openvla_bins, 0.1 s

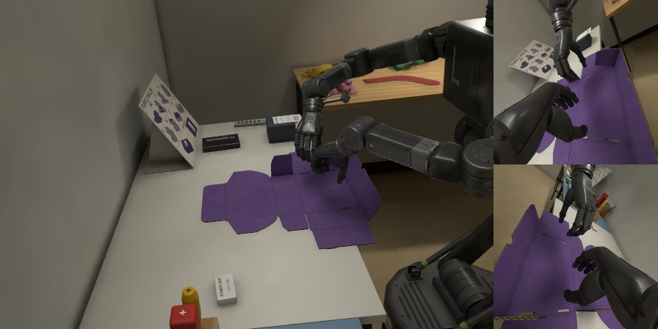R 219 -31 1455, 7 94 34, -34 34 -88, 50, tips 15 15 125, 21 79 125, 4 80 125, -13 80 121, -28 82 109. L 250 27 1309, 2 82 57, 48 49 -73, 49, tips 15 -15 124, 21 -80 126, 4 -79 125, -12 -80 122, -27 -82 109. Base. Camera 1546, -10 -89 -45

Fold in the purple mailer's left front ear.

125 145 126 135 130 127 130 128 128 128 128 128 128 128 128 128 128 128 128 128 128 128 141 129 117 133 121 129 131 128 128 128 128 128 128 128 128 128 128 128 128 128 128 128 128 128 128
